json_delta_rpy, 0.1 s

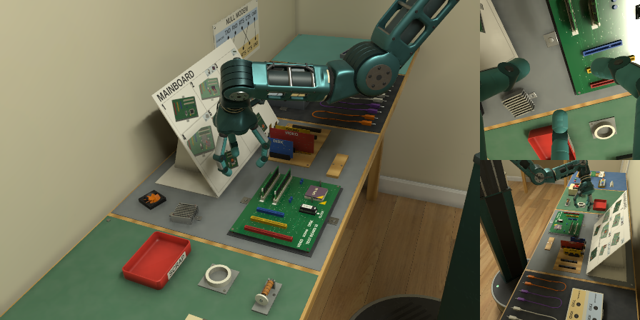R 285 429 135, 0 -6 -100, -99 16 -1, 69, tips 0 -42 153, 37 21 153, -37 21 152. Base. Camera -546 805 723, 77 -35 -54, -45 -89 -7

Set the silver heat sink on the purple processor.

{"arm": {"position": {"x": -0.6, "y": 4.6, "z": 2.2}, "rotation": {"roll": -0.3, "pitch": 0.1, "yaw": 0.5}}}
